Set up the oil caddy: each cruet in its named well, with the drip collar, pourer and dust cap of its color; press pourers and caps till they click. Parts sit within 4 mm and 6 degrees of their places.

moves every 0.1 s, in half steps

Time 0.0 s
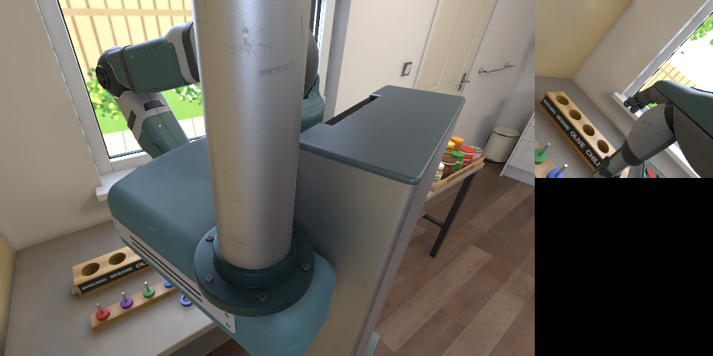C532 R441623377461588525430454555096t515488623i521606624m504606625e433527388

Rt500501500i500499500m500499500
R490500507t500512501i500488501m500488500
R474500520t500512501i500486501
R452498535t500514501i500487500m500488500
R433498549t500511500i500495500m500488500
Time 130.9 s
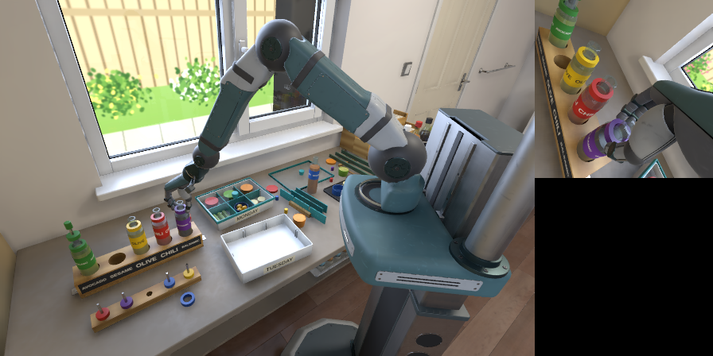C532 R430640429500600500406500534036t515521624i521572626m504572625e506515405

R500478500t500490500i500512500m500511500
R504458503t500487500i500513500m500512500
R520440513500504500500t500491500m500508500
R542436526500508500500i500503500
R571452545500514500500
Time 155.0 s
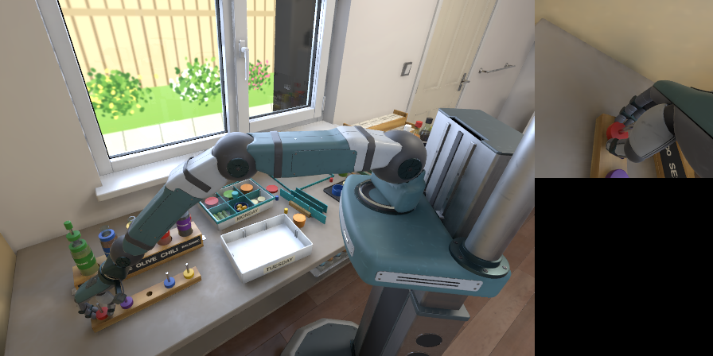C532 R392673357500600500401500488024t515527624i521565626m504566625e486562372

R501448502
R504426507500502500500
R510404524500504500500
R518392545499508498500
R527396567499510498500
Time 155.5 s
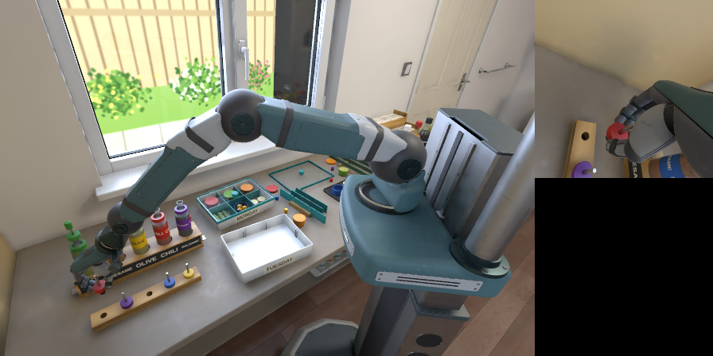C532 R395649364500600500400500493024t515526624i521565626m504565625e489542375

R534408586500514500500
R537422598500516500500
R542432607501516497500
R544440612501518497500
R543446615499520498500
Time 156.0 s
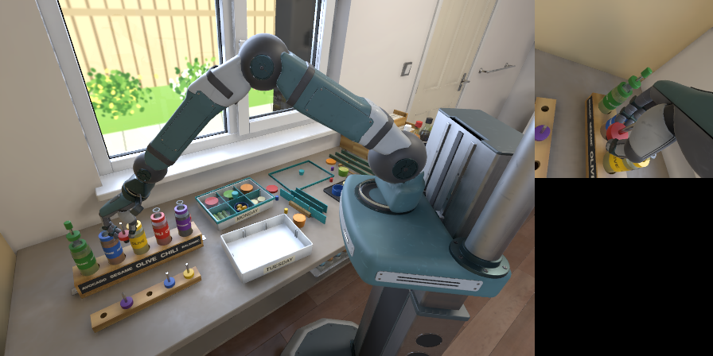C532 R405630391500600500400500508024t515526624i521565626m504565625e499521386

R543452615500520500500
R544454612502520499500
R538464595501516497500
R529476577501514497500
R519490556500510500500
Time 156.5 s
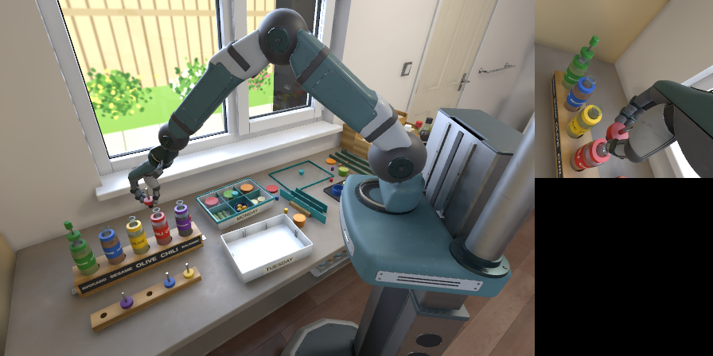C532 R414621416500600500403500524024t515526624i521565626m504565625e507511397

R512500534500506500500
R506504517
hold
hold
hold
R500508500
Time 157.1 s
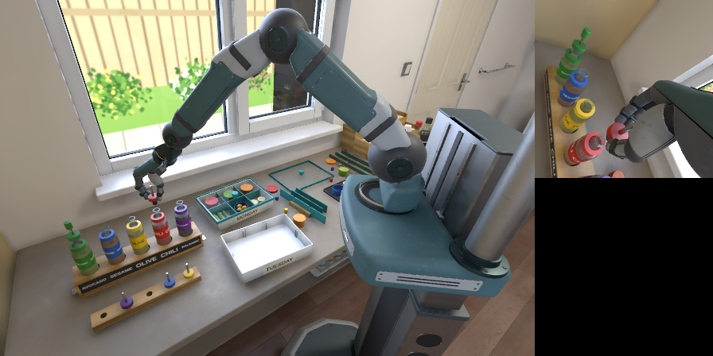C532 R415621419500600500403500525024t515526624i521565626m504565625e508511398

R497518499
R497522499
R500522500
R500518500
R500516500
